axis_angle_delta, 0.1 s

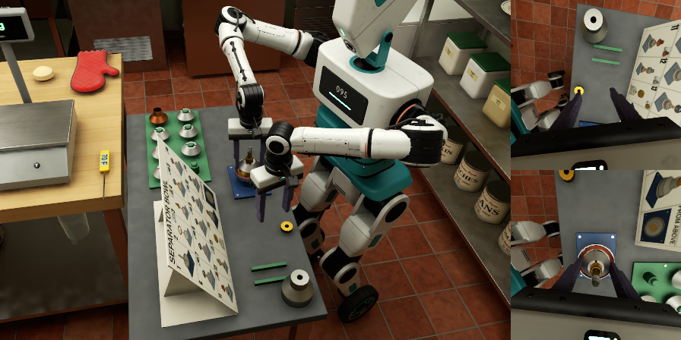R 406 -82 962, -1 0 -100, 88 -47 -1, 66. L 482 161 1021, 0 0 -100, 100 -5 0, 68. Base. Camera 967 785 1953, -40 -59 -70, -85 53 4

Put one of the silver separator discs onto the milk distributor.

right position: 0.0 0.0 -0.8; rotation: 0.71 -0.63 -0.31 0.1; gripper: 5.6
left position: 0.0 0.0 0.0
base: 0.0 0.0 0.0
